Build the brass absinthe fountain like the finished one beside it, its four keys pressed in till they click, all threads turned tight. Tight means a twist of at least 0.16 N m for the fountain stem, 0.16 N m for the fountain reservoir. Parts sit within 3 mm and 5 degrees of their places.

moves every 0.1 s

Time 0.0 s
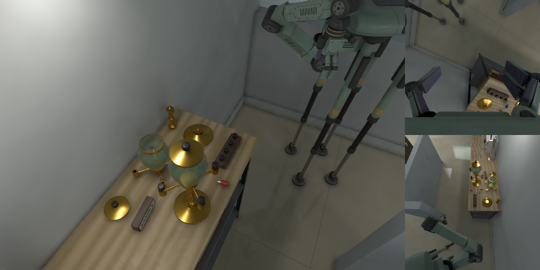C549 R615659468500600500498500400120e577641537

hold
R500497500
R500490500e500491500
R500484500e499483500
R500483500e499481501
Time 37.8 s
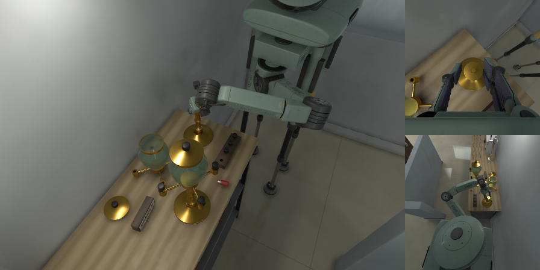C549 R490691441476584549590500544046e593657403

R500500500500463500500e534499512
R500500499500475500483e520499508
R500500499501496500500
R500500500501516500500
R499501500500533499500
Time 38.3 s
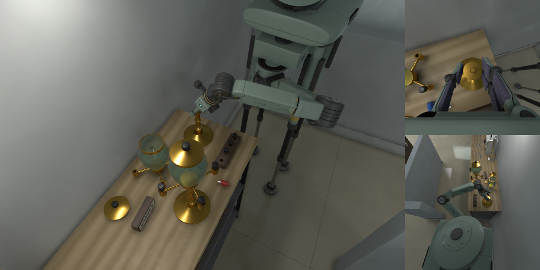C549 R490691441464584541575500566035e599660405

R499501500500544500500
R499501500500550500500
R499501500500551500493e437512490
R499501500500552500500e439498498
R499501500500552501504e445479507
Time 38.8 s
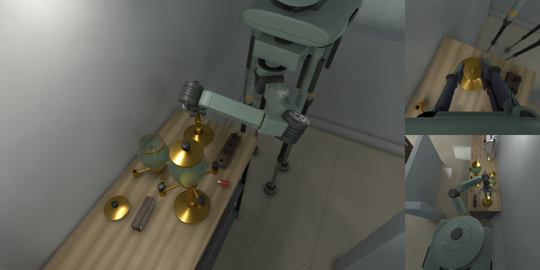C549 R490691441510583554598499482035e569668397

R499501500499552501500e451472512
R499501500499552501500e455469517
R499501500500552500500e464453526
R499501500500548500500e473443534
R499500500499538501500e482455530
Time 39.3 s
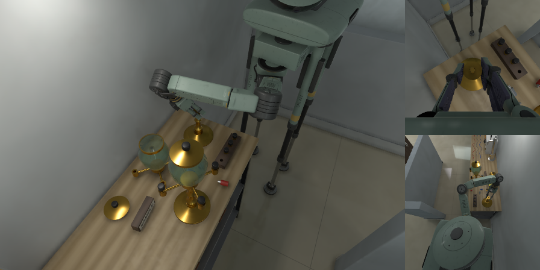C549 R490691441550583524542501409035e547646409

R499500500499527500500e489472521
R499500500500514500500
hold
R499500500499501500500
hold
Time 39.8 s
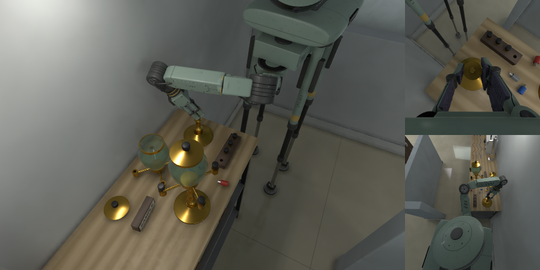C549 R490691441554584510518500402034e544640414

R499500500500499500511
R499500500500490500500e504505495
R499500500499480500500e509514488
R500500499499467500500e518521482
R500500499500457500500e529520481
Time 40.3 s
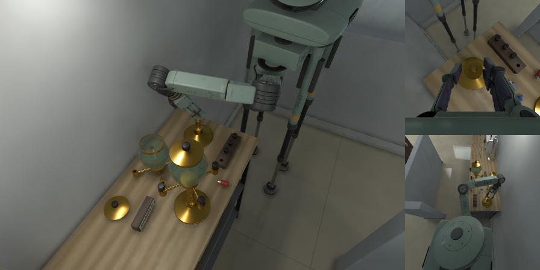C549 R489691442548584525547499411046e548645409

R500500499500452500500e539519481
R501500500500448500500e547519483
R501500500500447500500e554520486
R500500500500447500500e557518491
R500500500501449500500e556517496
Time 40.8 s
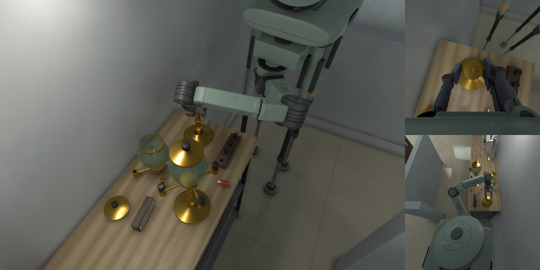C549 R489692441507584553599500487046e574655401

R500500500501448500500e558509504
R500500500500450500500e555502510
R501500500500453500500e549496515
R501500500500462500500e536499512
R500500500500475500483
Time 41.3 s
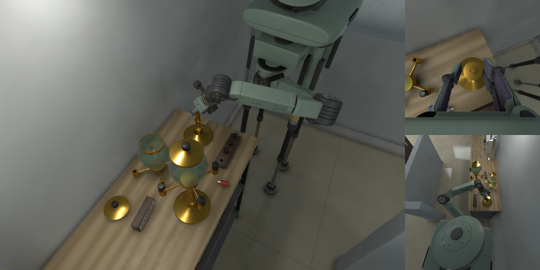C549 R490691441463584539573500568046e601656406

R499500500500496500500e502506498
R500500499500516500500e483517487
R500500499501533500500
R499501499500544500500
R499501500500550500500
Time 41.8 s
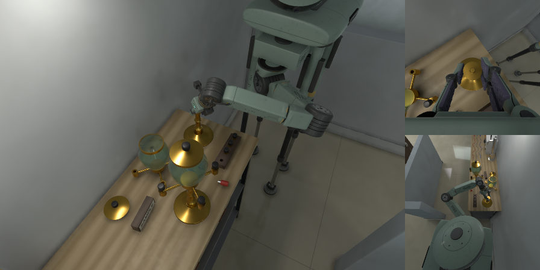C549 R490691441474584548588500547035e589665400

R499501500500551500493
R499501500500552500500e437498498
R499501500499552501504e447475508
R499501500499553501500e451470513
R499501500500552501500e454469517
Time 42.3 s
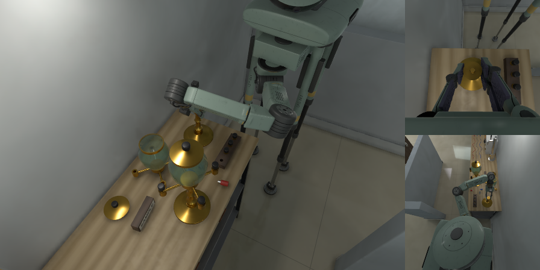C549 R490691441525584548589500454035e558662400

R499501500500551500500e463454526
R499501500500548500500e473444533
R499501500500538500500e482456529
R499500500500528500500e488471522
R499500500500515501500
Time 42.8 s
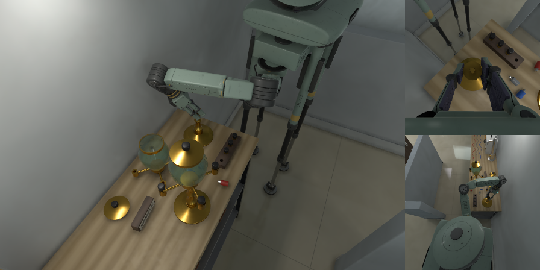C549 R490691441554583513523500403035e545641413

hold
hold
R499500500500491500511e503505495
R499500500500479500500e508514488
R499500499500466500500e517521482
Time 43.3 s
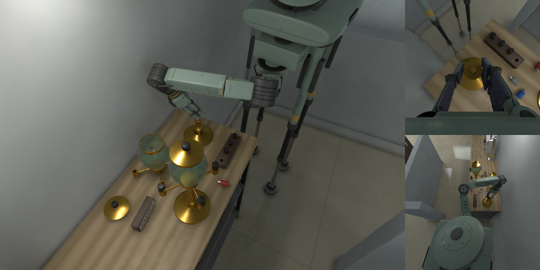C549 R489691442552584515528500404037e546643412

R500500499500456500500e528520481
R500500500500451500500e539517482
R500500500500449500500e546518484
R500500500500447500500e552520486
R501500500500447500500e556520490
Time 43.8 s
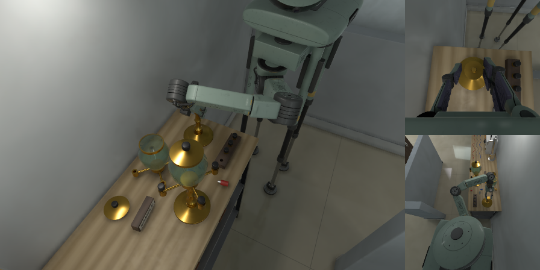C549 R489692441522584549591500459046e568653402

R501500500500449500500e556519495
R500500500501449500500e557510503
R500500500501449500500e555502510
R501500499500452500500e549496515
R500500500500462500500e535499512
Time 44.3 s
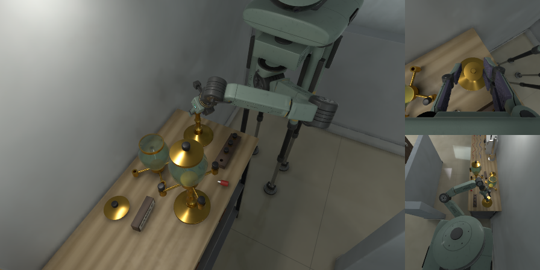C549 R489692441472584546586500551046e597657405

R500500500501475500483
R500500500501496500500e502505499
R500500500500516500500e483515488
R499501500500533500500
R499501499500541500500
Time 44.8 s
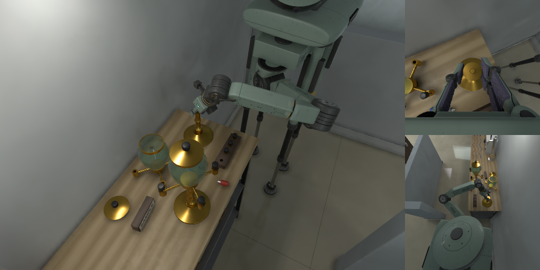C549 R490691442470584546583500555035e595662402

R499501499500535500500
R499501499500524500492
R499501499499519500500
R499501499499518500500
R499501499500517500500
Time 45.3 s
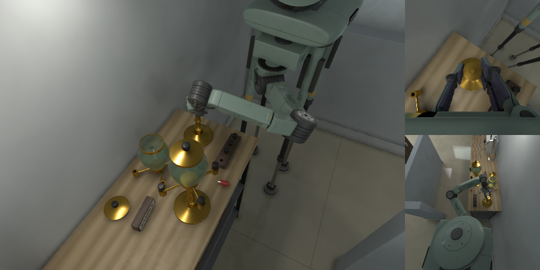C549 R490691442495584554600500509035e578668397

R498501499500519500500
R498501499500532500500e464494501
R498502499500546500500e455476508
R498502499500551501500e452470513
R498501499499553501500e455468517
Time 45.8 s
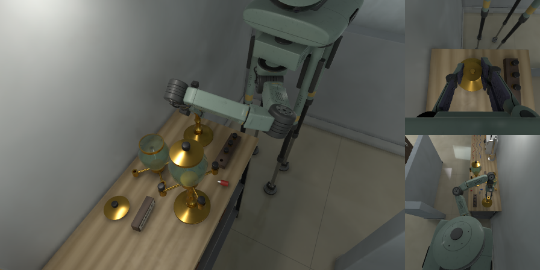C549 R490691441530583546584500446035e558662400

R498501500499551501500e464455525
R498501500500549501500e473444533
R498501500500538501500e482454530
R498501500500528500500e488470522
R498501500500514500500
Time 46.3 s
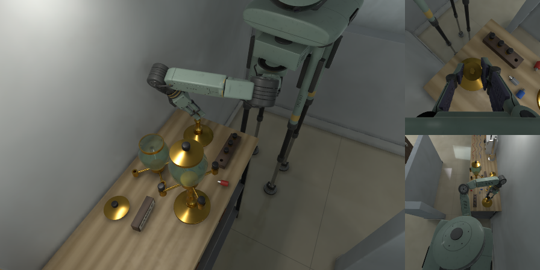C549 R490692441554584512522500403035e545640413

hold
R498501500500501501500
hold
R498501500500499501511
R498501500500490500500e503506495
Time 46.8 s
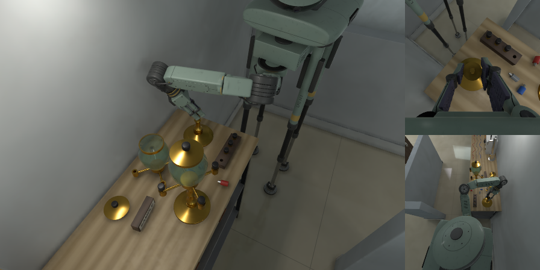C549 R490692441553584510519500402036e545640414

R499500500500480500500e508515488
R500500499500468500500e518521482
R500500500500456500500e529520481
R500500500500450500500e540517482
R501500500500448500500e548518483
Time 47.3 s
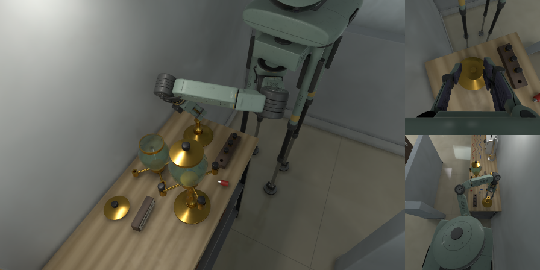C549 R489692441536584540575500433046e556649405

R501500499500447500500e553521485
R500500499500448500500e556519491
R500500500500448500500e557514498
R500499500500448500500e558509504
R500499500501449500500e556505509
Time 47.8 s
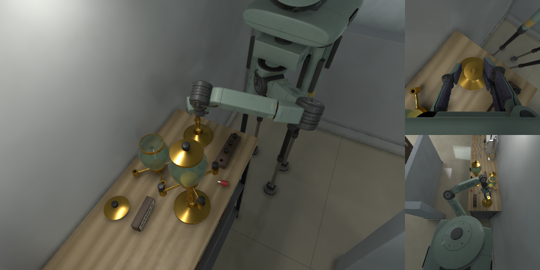C549 R489692441491584553599500517046e587657402

R500500500501454500500e548497514
R500501500500463500500e534499511
R501500500500474500483e522500508
R500500500500495500500
R500501500500516500500
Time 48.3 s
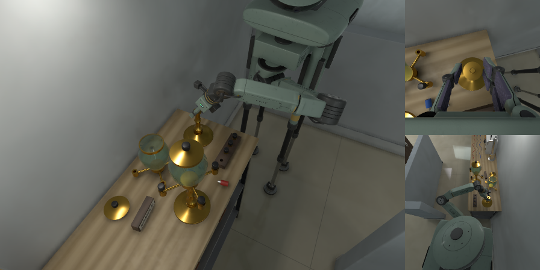C549 R490692441460584537568500573043e602657406

R499501500500533500500
R500501500500544500500
R499500500500550500500
R499500500500551500493
R499501500500553500500e439500497
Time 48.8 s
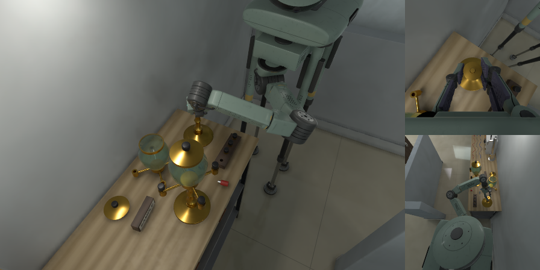C549 R490692441499584555600500503034e575670397

R499501500500553500500e446477507
R499501500499552500500e452467514
R499501500499552501500e455468517
R499501500500551500500e463455525
R498501500500548500500e472445533
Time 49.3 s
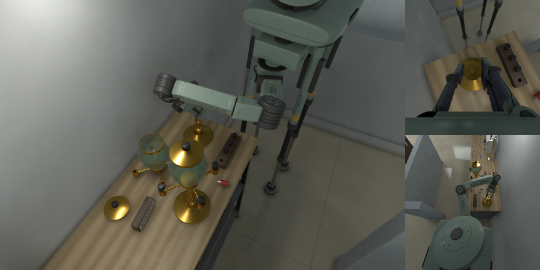C549 R490692441545584532558500418034e550653405

R498500500500539500500e482455530
R498500500499527501500e489472521
R499500500500515501500
Re498494504
R499500500500501500500
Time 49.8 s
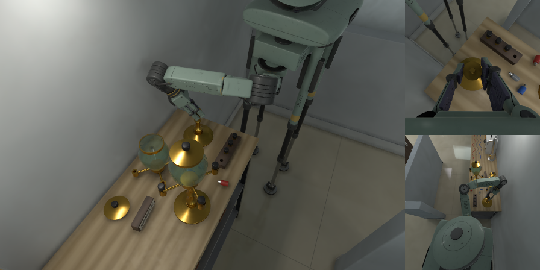C549 R490692441554584510518500402034e545640414

hold
R498500500500498500511
R498500500500490500500e503508494
R499500500500479500500e508517487
R501500499500466500500e519522481
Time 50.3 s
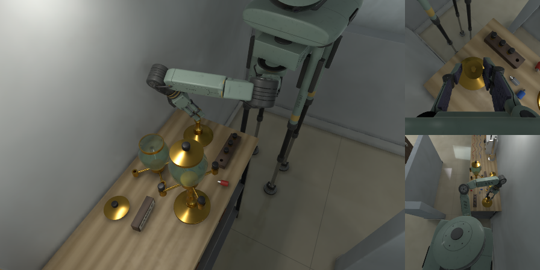C549 R489692441551584519534500406046e546643411

R501500499500455500500e530519481
R500500500500449500500e541520481
R500500500500447500500e548520483
R500500500500447500500e553519487
R501500500500451500500e552516493
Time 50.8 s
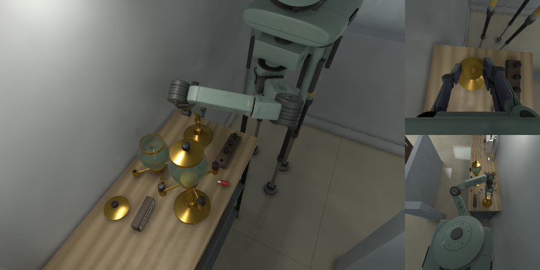C549 R489692441516584552596500471046e569653402

R501500500501461500500e543513497
R500499500501475500483
R499500500500496500500
R500500500500517500500
R500501500500536499500
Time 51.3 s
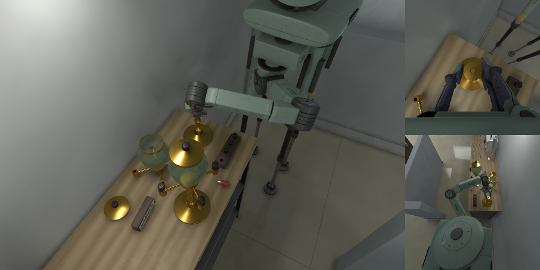C549 R490692441501584554600500498035e578658401

R499501499500548500500
R498501500500553500500e439507502
R498501500500551500493e450488511
R498501500500541500500e467471517
R499501500500530501500e482466518
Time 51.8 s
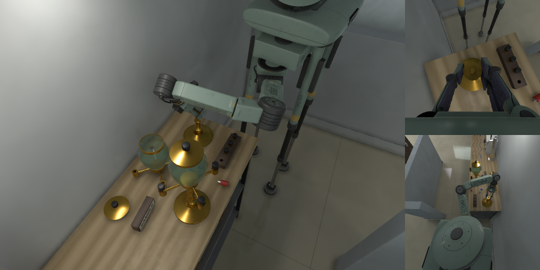C549 R490692441543583534563500422035e551655404

R499501500500516501500e492478512
R499501500500506500500
hold
hold
hold
hold
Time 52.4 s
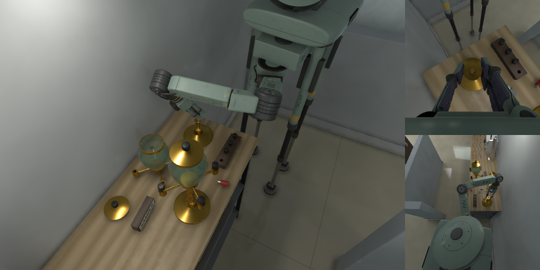C549 R490692441547584528551500414035e549650407

R498501500500489500511
R498501500500476500500
R500500500500463500500e533502492
R501500500499453501500e546510488
R501500499500449500500e553518487
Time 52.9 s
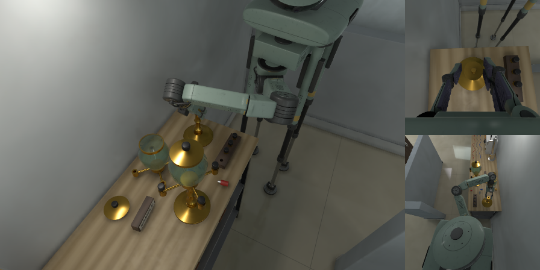C549 R489692441522584549591500459046e562652403

R500499499501449500500e555516492
R500499500500459500500e546515496
R501500500500471500483
R500500500500493500500
R500500500500512500500
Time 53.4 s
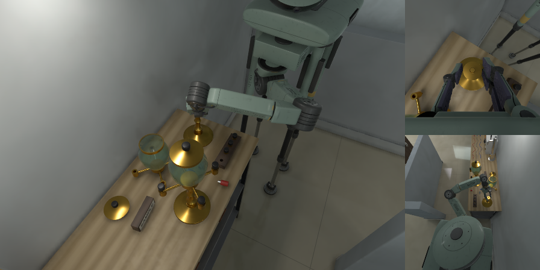C549 R490692441497584554600500505039e581657401

R499501500500521500500
R499501499500521500500
R499501499500520500500
R499501499500520500493
R499501499500520500504
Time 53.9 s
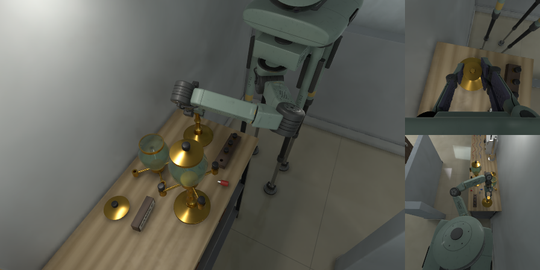C549 R490692441518584551595500467034e567661399

R499501499500519500500
R499501499500520500500
R499501499500520501500e482494504
R499501499500519501500e484485507
R499501499500519500500
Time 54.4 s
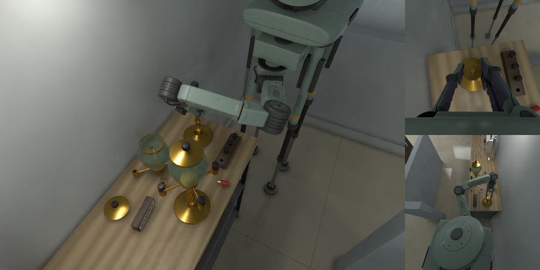C549 R490692441535584542577500436034e556660401

R499501499500520500500e482494506
R499501500500519500500e486482510
R499501500500518501500e490475512
R499500499500517501500e491475513
R499500499499511500500
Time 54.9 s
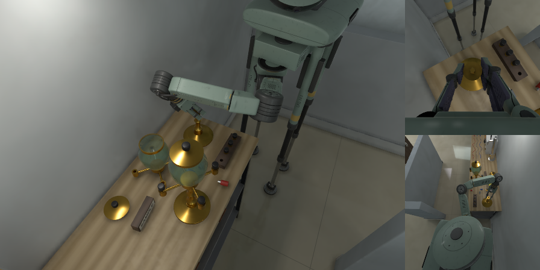C549 R490692441547584529552500415034e549651406

hold
hold
R499501500500490500511
R499501499500478500500e519493499
R500500499499466500500e531497495
